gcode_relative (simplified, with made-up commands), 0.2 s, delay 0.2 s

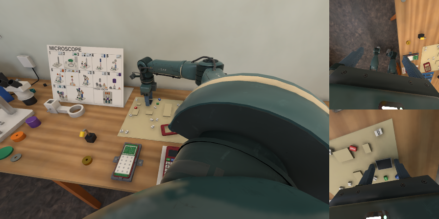R 474 -523 799, 0 0 -100, 39 -92 0, 55. L 471 96 1120, 0 0 -100, 0 -100 0, 110. Base. Head -57 43. Camera 75 -69 1286, 40 -61 -68, -84 -55 0

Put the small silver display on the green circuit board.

T1 G91 G1 X-0.1 Y0.0 Z-0.3 A0.0 B0.0 C0.0 S39.9
